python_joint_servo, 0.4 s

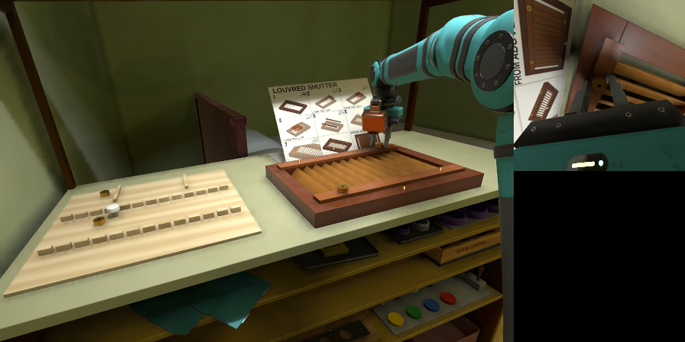R joints 9 18 81 0 81 -148, 829 -116 68, 0 1 -100, -66 -75 -1, 35. Base. Camera -43 322 346, 93 -2 -37, -4 -100 -7
arm.servo_j([0.153, 0.308, 1.411, 0.008, 1.415, -2.577])
arm.gripper.move(0.035)
base.move(0.000, 0.000, 0.000)

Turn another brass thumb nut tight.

arm.servo_j([0.152, 0.308, 1.412, 0.006, 1.414, -2.830])
